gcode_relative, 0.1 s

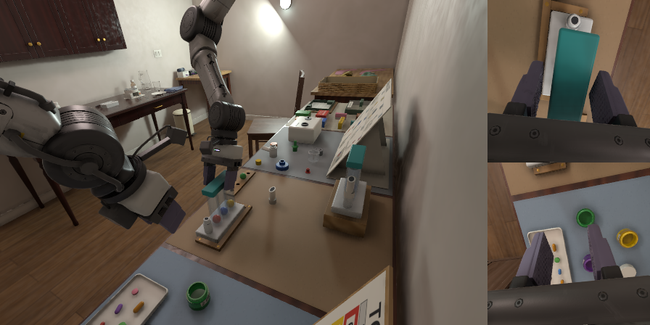R 10 -296 217, -1 41 -91, 100 2 0, 42. L -46 -71 130, 1 -43 -90, -100 -2 0, 54. Base. Camera 295 -486 470, -47 75 -47, 87 49 -8

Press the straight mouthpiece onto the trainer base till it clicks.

T1 G91 G1 X2.4 Y19.4 Z-7.4 A-0.9 B0.1 C-0.3 S41.6
T2 G91 G1 X-0.6 Y-0.2 Z2.1
